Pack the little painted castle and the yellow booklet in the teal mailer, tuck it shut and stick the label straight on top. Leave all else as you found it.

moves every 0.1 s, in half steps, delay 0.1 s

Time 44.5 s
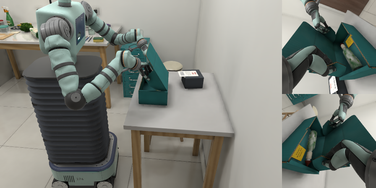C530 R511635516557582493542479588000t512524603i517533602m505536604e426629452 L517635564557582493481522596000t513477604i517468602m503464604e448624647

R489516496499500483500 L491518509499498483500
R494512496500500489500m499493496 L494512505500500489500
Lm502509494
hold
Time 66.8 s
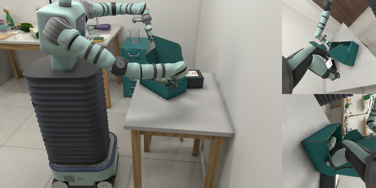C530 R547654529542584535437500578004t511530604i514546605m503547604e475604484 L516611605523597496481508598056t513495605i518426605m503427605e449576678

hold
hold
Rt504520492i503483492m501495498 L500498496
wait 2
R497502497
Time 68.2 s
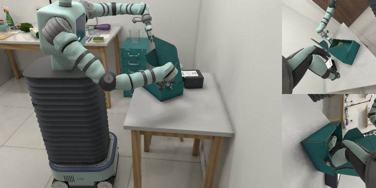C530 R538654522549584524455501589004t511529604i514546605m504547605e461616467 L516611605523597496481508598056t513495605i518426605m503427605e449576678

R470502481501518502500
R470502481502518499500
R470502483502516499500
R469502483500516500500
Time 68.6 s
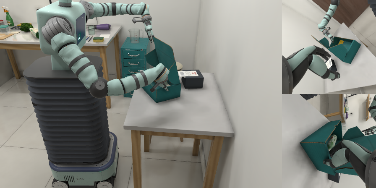C530 R532654518552583518466500594004t510529604i514546605m504547605e453620461 L516611605523597496481508598056t513495605i518426605m503427605e449576678

R469502483501518502500
R469502485501518502500
R469502485500518500500
R469502485500518500500
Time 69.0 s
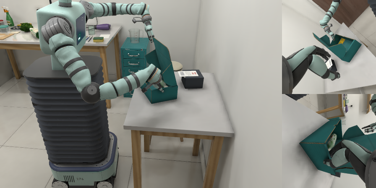C530 R526654515554584511479500598004t510529604i514545605m504547605e445623456 L516611605523597496481508598056t513495605i518426605m503427605e449576678

R469502485500518500500
R467502486500518500500
R468502488501518502500
R468502488501518502500
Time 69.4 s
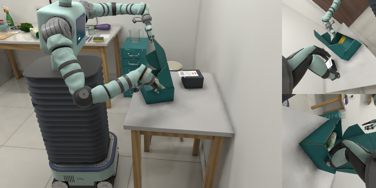C530 R520654513555584504492500600004t510529604i514545605m504547605e437625452 L516611605523597496481508598056t513495605i518426605m503427605e449576678

R468502488500518500500
R469502490500516500500
R472502491501516502500t507521492
R476502491500516500500
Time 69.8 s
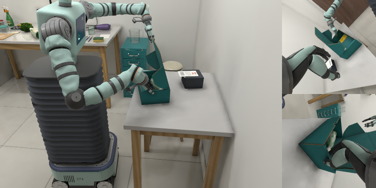C530 R513654510555584497505500600004t510529604i514545605m504547605e430627451 L516611605523597496481508598056t513495605i518426605m503427605e449576678

R484502494
hold
hold
L487498475501496502500t500497500i500503500m500503500
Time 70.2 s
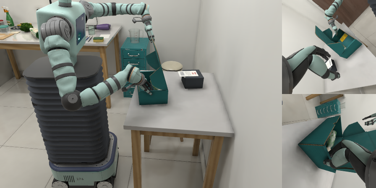C530 R512654510555583495509500600005t510529604i514545605m504547605e427627450 L516611605523597496481508598056t513495605i518426605m503427605e449576678

L472500451502492505500t500495500i500505500m500505500
L461502428503488507500m500505500
L456504410501484508500t500495500i500505500m500505500
L456510401500482509500t500496500i500505500m500505500
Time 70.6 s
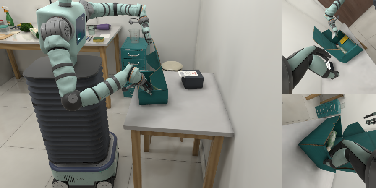C530 R512654510555583495509500600005t510529604i514545605m504547605e428627450 L508612591518598500472505596046t513490605i518431605m504432605e456576674

L460514402498482510500t500496500i500505500m500505500
L470520399495482509500t500496500i500505500m500505500
Rt508522491 L480526397492482508500t500496500i500505500m500505500
L492532398492484508500t500496500i500505500m500505500e547554420
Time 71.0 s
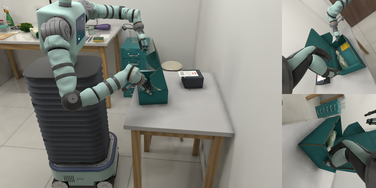C530 R512654510555583495509500600005t510529604i514545605m504547605e428627450 L503617571513599500460505592036t513486605i518437605m504437605e465580664

L501538403490484507500t500496500i500505500m500505500
L509546408490484507500t499496500i500505500m500505500
L516554412490486507500t499496500i500505500m500505500
L522562418489486505500t500495500i500505500m500505500
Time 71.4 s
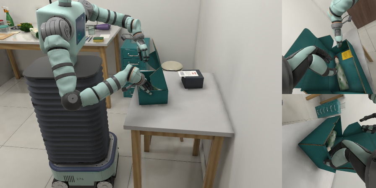C530 R512654510555583495509500600005t510529604i514545605m504547605e427627451 L504628547507600494448509585024t513481605i518444605m504444605e475595642

L526568425488488503500t500495500i500505500m500505500
L527572433488490503500t500495500i500506500m500505500
L525578443488490503500t500495500i500506500m500505500
L520580461t500495500i500506500m500505500
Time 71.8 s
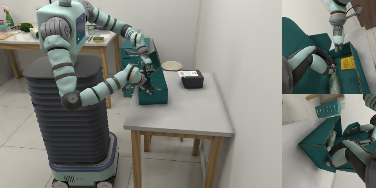C530 R512654510555583495508500600005t510529604i514545605m504547605e427627451 L510644532504599486441513580013t513476605i518450606m504450605e474607627

L514580476t500495500i500506500m500505500
L511576484t500495500i500506500m500505500
L509570490t500495500m500505500
L505552491t500494500
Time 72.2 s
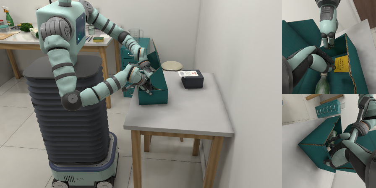C530 R512654510555583495508500600005t510529604i514545605m504547605e427627451 L512659527504599485441514579002t513471605i518456606m504455606e471612622

L501536493t500494500
L499524494t500496499i500502499
L501516497t500493498i499505498m500503499
L507508501t501488495i499509496m500504497
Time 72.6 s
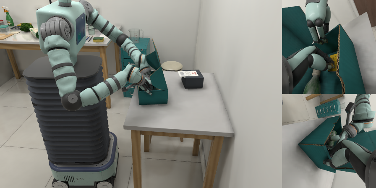C530 R512654510555583495508500600005t510529604i514545605m504547605e427627451 L513666525505599485441515579000t513465604i518457606m504458605e469616617

Rt509522491 L511508506t502480491i498515493m500507496
Lt502480490
Lt502483491
Lt503485492
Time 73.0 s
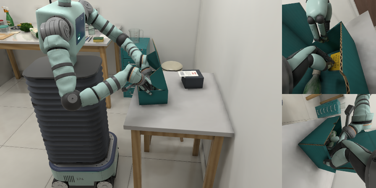C530 R512654510555583495508500600005t510529604i514545605m504547605e428627451 L515667526505599485441515579000t512461602i519459605m503462603e469615617

Lt503485492
L502504504
L506504504
L509504505
L509502505
L509502505
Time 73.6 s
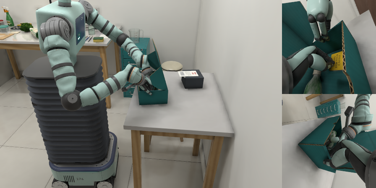C530 R512654510555583495508500600005t510529604i514545605m504547605e428627451 L516667526505599485441515579000t512460602i519459605m503462603e470614617

L506502504
hold
hold
L497482512t503485493
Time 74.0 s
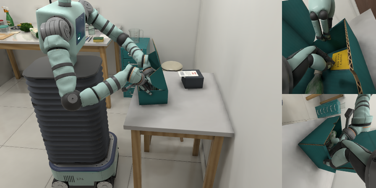C530 R512654510555583495508500600005t510529604i514545605m504547605e428627451 L517667526505599485441515579000t512460602i519459605m503462603e470614617

L494462520500496500500t502496498i499504498m500496501
L494460525500484500500t501517503i500486502m500480503
L493468527499474498500t501532503i499471501m500469503
L495474528501468497500t501529502i500472500m500473501
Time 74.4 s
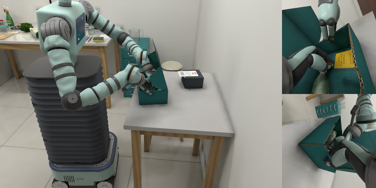C530 R512654510555583495508500600005t510529604i514545605m504547605e427627450 L516661530505599485437515576000t512463603i519456606m502456604e469614621

L497480528501466497500t500520500i499481499m501485499
L497482528501466497500m501493499
L497484528501466497500
L499486527500466496500
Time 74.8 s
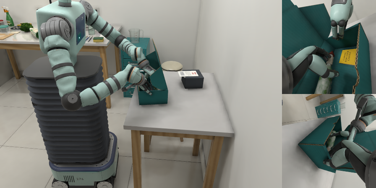C530 R512654510555583495508500600005t510529604i514545605m504547605e427627450 L516656537511599488418516555050t512492605i518429606m503429605e462622624

L499486527500468496500e479520498
L500488529501468497500
L501492528499468498500
Rt509523490i502485493 L501494528501470497500
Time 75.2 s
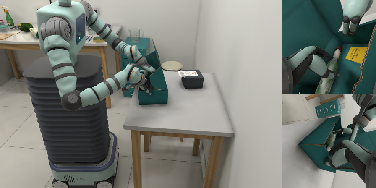C530 R512654510555583495508500600005t510529604i514545605m504547605e427627450 L516654543516598491408518536052t512493605i518428606m503428605e459625623

L501494528501472497500
L501496528501472497500
Rt509522490i500487494 L504498529501470497500
L504500529501470497500
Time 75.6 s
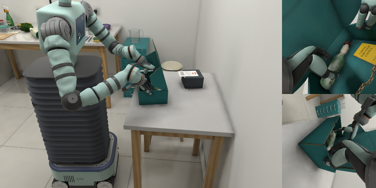C530 R512654510555583495509500600004t511529604i517545605m504547605e428627450 L517654550519598495403520512052t512493605i518428606m503428605e452630620

L502500530501472497500e485510491
L505498531501472497500
Ri501485494 L505500531501472497500
L502500525501476497500
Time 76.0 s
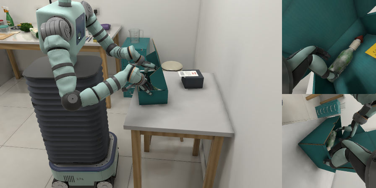C530 R512654510555583495508500600005t511529604i515545605m504548605e428627450 L518654556521598499402521493052t512493605i518428606m503428605e449632618

L502498519499482498500
L500498511
L500498504
hold
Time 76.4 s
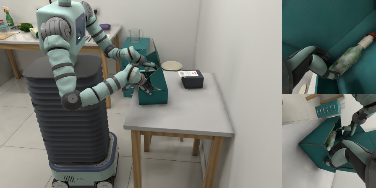C530 R512654510555583495508500600005t511529604i515545605m504547605e428627450 L518654560522598502405522480052t512493605i518428606m504429605e447634616

hold
hold
L500498500500498500500
L502506499
L506524499500500500500
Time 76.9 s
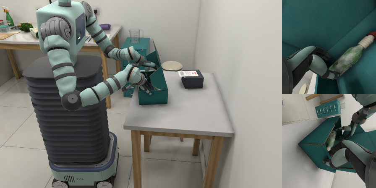C530 R512654510555583495508500600005t511529604i515545605m504547605e428627450 L519655560522597502405522479052t512493605i518428606m503429605e447634616

L509534500
L508536503
L508532503e509494509
L505528502e510494507
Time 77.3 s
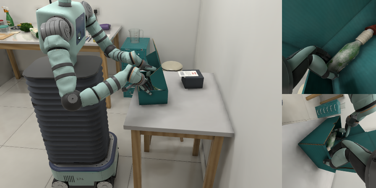C530 R512654510555583495508500600005t511529604i515545605m504547605e427627450 L521663560522597502405522479052t512493605i518428606m503428605e448633617

L503520501
hold
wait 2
Lt500496500i500504500m500505500
hold
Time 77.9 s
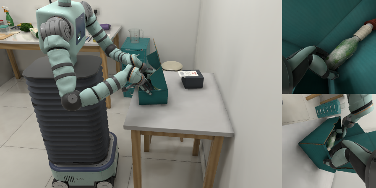C530 R512654510555583495508500600005t511529604i515545605m504547605e428627450 L521666560523597502405522479050t512493605i518429606m503429605e448633617

Lt500496500m500505500
Lt500496500i500505500m500505500
Lt500496500m500500499
Lt500496500i500506500m500499500
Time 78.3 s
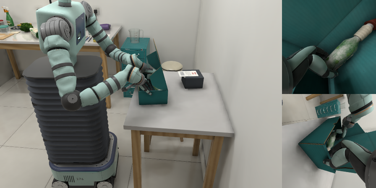C530 R512654510555583495508500600005t511529604i515545605m504547605e427627450 L521666560522597502405522479041t513488605i518434606m503434605e448633617

Lt500499500i500502500m500502500
Lt500495499i500504499m500504500
Lt501490498i500507498m500505499
Lt501489498
Lt501488498i500508499m500505499
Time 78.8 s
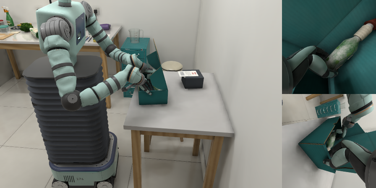C530 R512654510555583495508500600005t511529604i515545605m504547605e427627450 L521666560522597502405522479038t513487604i518435605m503436605e448633617

hold
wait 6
L502498499500502500500
L507498497500506500500
L512496492500508500500
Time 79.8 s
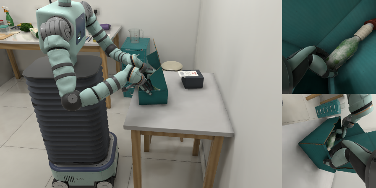C530 R512654510555583495508500600005t511529604i515545605m504547605e427627450 L522666560522597502404522481038t513487604i518436605m503436605e449632618

L514496492500508500500
L513498494500508500500
L513498494500508500500
L512496492500508500500
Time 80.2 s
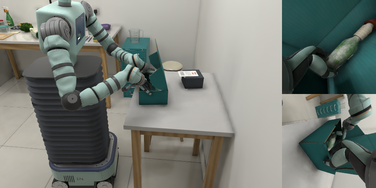C530 R512654509555583495509500600004t512529604i515545605m504547605e427627450 L525666558522597500403522487038t513487604i518436605m503436605e452631618

L512496492500508500500
L512498492500508500500
Rt509522491i501484493 L512498492500508500500
L508496494
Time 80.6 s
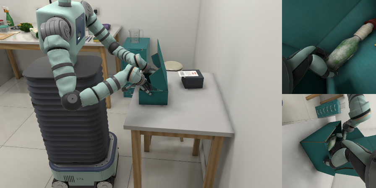C530 R512654509555583495509500600004t513529604i516545606m504547605e427627450 L528666556522597499403522493038t513487604i518436605m503436605e455629618

L504496498
hold
Rt507522491i500486493
hold
Rt504512496i499493497m500498499 Lt500494500i500503500m500502500
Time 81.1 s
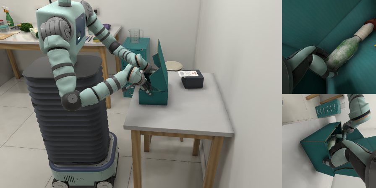C530 R512654509555583495509500600004t513529604i519545606m504546604e428627450 L529666556522597499403522493038t513487604i518436605m503436605e455628618

R496504500501500502500t499500500i496499500m500501500 Lt500499500i500499500m499500500
Rt499500500i495502500 Lt500501500m500499500
R496504502t500499500i497502500m500502500 Lt500501500i500498500m500498500
Rt500499500i499502500m500503500 Lt500502500i500498500m500497500
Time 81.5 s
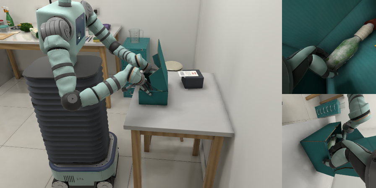C530 R512654509554584495509500600008t513527604i518547606m504547604e427627450 L529666556522597499403522493041t512489604i518435605m503435606e455628618

Rt500498499i499503500m500503500 Lt500503500i500497500m500497500
Rt500492500i500511500m500509501 Lt500506500i500494500m500492500
R498496501t500487500i500515500m500514501 Lt500504500m501491499
Rt500483501i500518500m500517501 Lm501492499
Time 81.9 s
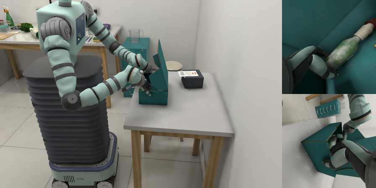C530 R512655509554584495509500600019t513522604i517554606m504554605e427627450 L529666556522597499403522493050t512493604i518430605m503430606e455628618

Rt500484500i500517500m500517500 Lm501495499
Rt500490500
hold
Lm500499500
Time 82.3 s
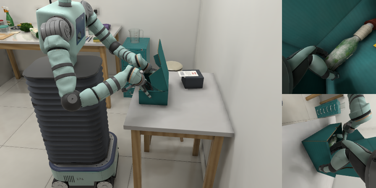C530 R512654509554584495509500600054t513506605i517572606m504572605e427627450 L529666556522597499403522493055t512494604i518428605m504425605e455628618

Ri501501500
R493488503 L496486502m499500500
R482472504 L492468501
R471452504 L482448504m500502501e501500508
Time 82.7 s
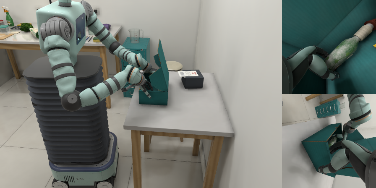C530 R511653510554584495509500600056t513505605i518574606m504573605e427626449 L528664556522597499403522493055t512494604i518428605m503425605e455629618

R463432506 L470430502e497502508
R467424504504504505500 L460418505500504500500m500502500
R479430503512512512500e515480485 L453410508503508501500
R497430499516518517500 L458422508504516500500m500501500
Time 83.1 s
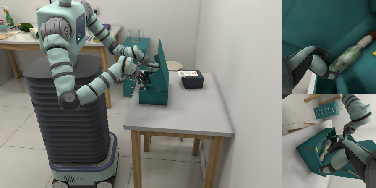C530 R504639510552585496512498599056t513505605i518574606m504573605e428622444 L521648556522597498403522496054t512494604i518428605m503427605e453630619

R515420489516520521500 L473446508505528502500
R528416485513520525500 L485464511507534501500
R537420484509520525500 L491472510507536501500
R538430487505518522500 L491472510508536503500e525472546
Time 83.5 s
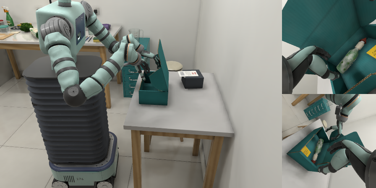C530 R508623507537593498528491596056t513505605i518574606m504573605e441610440 L516637558522598498404522517054t512494604i518428605m504427605e455627626

R534448493506516517500 L491470510508536503500
R523468498502510510500 L490466513505538502500
R509484500 L492460517505538502500
R499494503500500500500 L495458518505536502500
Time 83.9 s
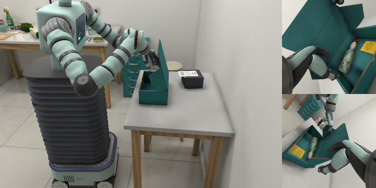C530 R514613506526597498538492592056t513505605i518574606m504573605e448602439 L515631560519598498413518545054t512494604i518428605m504427605e460620636

L499460518504536500500
L501466517506536499500
R498498501 L501472517506536499500
L503474516505536498500
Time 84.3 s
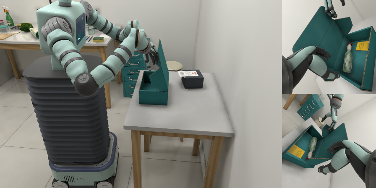C530 R514613506526597498538492592056t513505605i518574606m504573605e448602439 L515624563519598497426516565054t512494604i518428605m504427605e463614642

L503476516507536497500
L504478514507536497500
L506480513507536497500
L509478516508536494500
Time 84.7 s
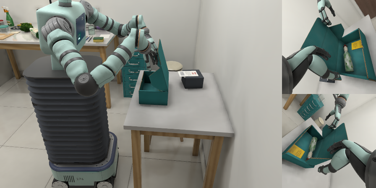C530 R514613506526597498538492592056t513505605i518574606m504573605e448603439 L516619567520598497448513584054t512494604i518428605m504427605e465607648

L512476517508536494500
L514476516508532494500
L512480512506524495500
L508486508505514496500
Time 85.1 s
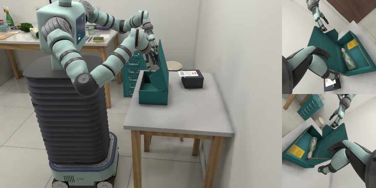C530 R514613506526597498538492592056t513505605i518574606m504573605e448603439 L519615570524597498472509596054t512494604i518428605m504427605e467600651

L502492504
hold
hold
hold
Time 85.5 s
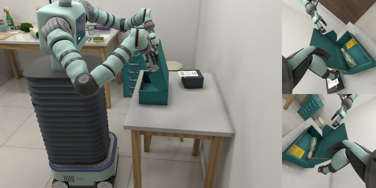C530 R514613506526597498538492592056t513505605i518574606m504573605e448603439 L520613571525597498478507597054t512494604i518428605m504427605e468599651

hold
hold
L497498503
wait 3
R503514501500502500500t500505500i500497500m500495500e499518512 L504514500500502500500t500495500i500505500m500505500
